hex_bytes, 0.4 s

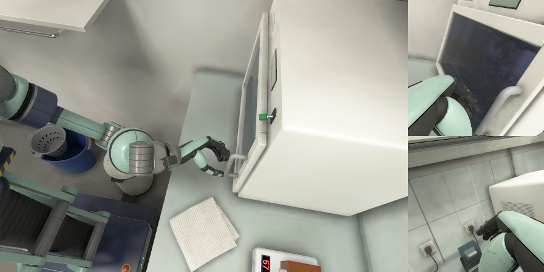R -130 343 -225, 73 58 36, 56 -19 -81, 96, tips 15 -12 123, 21 106 124, 4 106 125, -13 107 122. L 82 554 246, 77 55 -32, -38 0 -93, 35, tips 15 -22 124, 21 -71 125, 4 -72 125, -12 -70 122. Camera 723, 5 85 52, 100 -6 0

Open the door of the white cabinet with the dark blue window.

80080080080080080000080080080080080080080080080080080080085C7FA894800800800B357F784F8158007D780B800800807800802800
